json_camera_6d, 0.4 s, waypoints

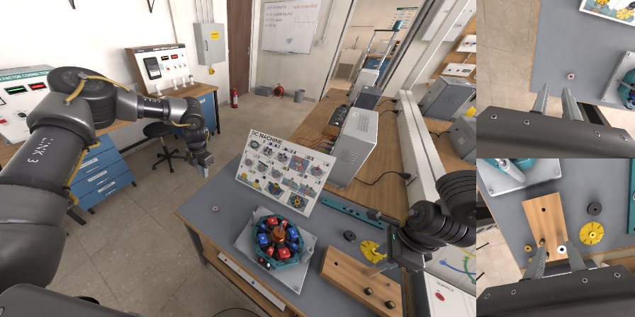R 419 292 465, 0 76 65, 57 -53 63, 38. L -154 64 691, 0 76 65, 82 37 -44, 24. Base. Camera 691, 0 -76 -65
{"right": {"position": [0.419, 0.292, 0.465], "rotation": [-0.820, -0.373, 0.435, 0.573, -0.529, 0.626], "gripper": 0.038}, "left": {"position": [-0.154, 0.064, 0.691], "rotation": [0.579, -0.525, 0.623, 0.815, 0.375, -0.442], "gripper": 0.024}, "base": [0.000, 0.000, 0.000]}

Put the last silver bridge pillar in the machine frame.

{"right": {"position": [0.446, 0.308, 0.471], "rotation": [-0.819, -0.369, 0.440, 0.574, -0.529, 0.625], "gripper": 0.038}, "left": {"position": [-0.154, 0.064, 0.691], "rotation": [0.579, -0.525, 0.623, 0.815, 0.375, -0.442], "gripper": 0.024}, "base": [0.000, 0.000, 0.000]}
